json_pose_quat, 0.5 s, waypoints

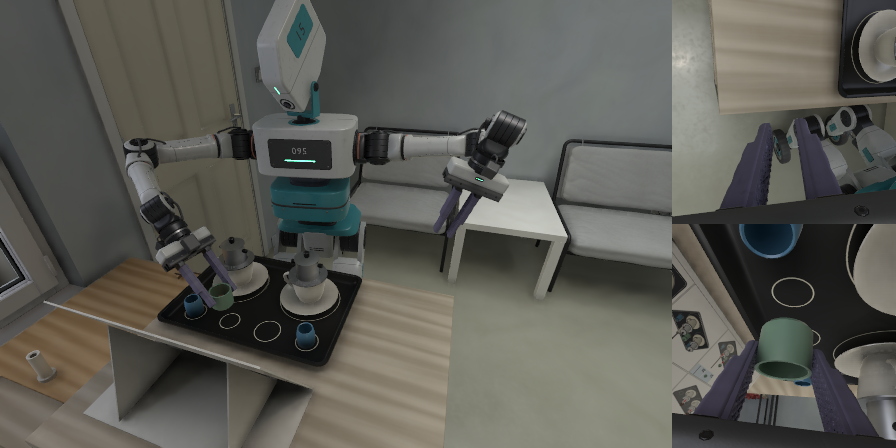R 568 -101 874, 29 64 -71, -91 41 0, 53. L 401 427 1005, 0 -34 -94, 0 -94 34, 24. Base. Camera 1139 301 1438, -85 -16 -50, -17 98 -3
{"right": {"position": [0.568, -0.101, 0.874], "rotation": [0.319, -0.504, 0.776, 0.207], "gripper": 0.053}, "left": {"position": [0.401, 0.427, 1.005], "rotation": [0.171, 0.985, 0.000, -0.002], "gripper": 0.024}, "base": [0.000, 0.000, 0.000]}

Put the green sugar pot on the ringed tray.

{"right": {"position": [0.576, -0.034, 0.855], "rotation": [0.296, -0.589, 0.712, 0.243], "gripper": 0.043}, "left": {"position": [0.400, 0.427, 1.004], "rotation": [0.172, 0.985, 0.000, -0.002]}}
